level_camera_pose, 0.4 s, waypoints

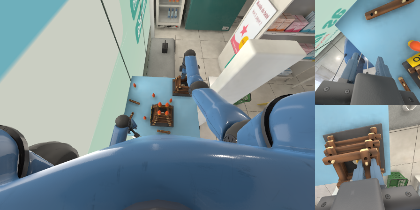R 223 740 614, 0 100 0, 6 0 100, 17. L -186 775 156, 0 100 0, 80 0 59, 42. Base. Camera 860, 0 91 42, 100 0 0
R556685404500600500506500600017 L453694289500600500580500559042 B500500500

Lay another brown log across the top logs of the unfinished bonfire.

R556685404500600500506500600035 L454694289
